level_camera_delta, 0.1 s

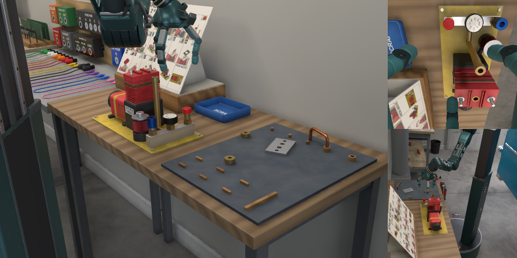R -65 261 1143, 0 100 0, -99 0 -14, 100, tips 0 -59 153, 51 29 153, -50 29 152. Base. Camera 468, -1 38 93, 100 3 0

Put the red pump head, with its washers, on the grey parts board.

R449499517500500500501t500500500i500500500m500500500 B500500500
